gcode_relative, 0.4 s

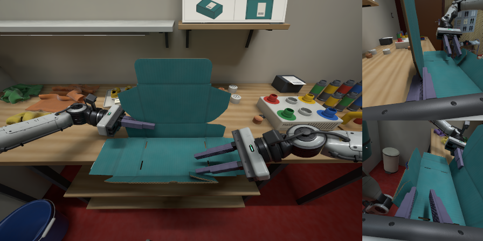R 358 -17 852, -6 86 -50, 98 15 15, 36. L 480 171 875, 13 -97 -20, -99 -15 6, 3. Base. Head 8 42. Camera 153 12 1210, 74 10 -67, 14 -99 0

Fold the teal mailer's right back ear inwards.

T1 G91 G1 X24.6 Y-71.0 Z11.4 A0.0 B0.0 C0.0 S0.5
T2 G91 G1 X0.0 Y0.0 Z0.0 A0.0 B0.0 C0.0 S0.0
